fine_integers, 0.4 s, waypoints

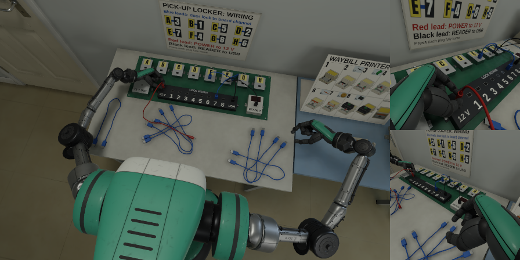R 420 -435 221, -19 60 -78, 93 35 4, 11, tips 15 28 124, 15 66 125, 7 43 74, -10 40 66, -21 40 59. L 634 176 68, -23 -69 -68, -94 34 -2, 1, tips 15 -35 124, 16 -59 126, 6 -44 67, -10 -42 59, -22 -41 53. Base. Camera 98 -89 1061, 31 6 -95, 17 -98 0
42022,-43493,22121,-14365,-21106,-5554,1132,1488,2821,12416,1523,6572,12537,670,4336,7411,-969,4006,6594,-2095,3956,5949,63355,17574,6789,13799,-19779,6266,66,1505,-3544,12430,1572,-5856,12602,603,-4363,6656,-1033,-4200,5921,-2158,-4100,5335,0,0,0

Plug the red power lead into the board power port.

42018,-43475,22118,-14364,-21102,-5554,1158,1501,2813,12418,1515,6551,12535,664,4366,7369,-975,4024,6598,-2105,3946,5915,63325,17614,6009,13589,-19226,6252,0,1601,-4249,12236,1668,-5163,12409,592,-4362,6666,-1043,-4202,5940,-2111,-4103,5279,-2,8,1
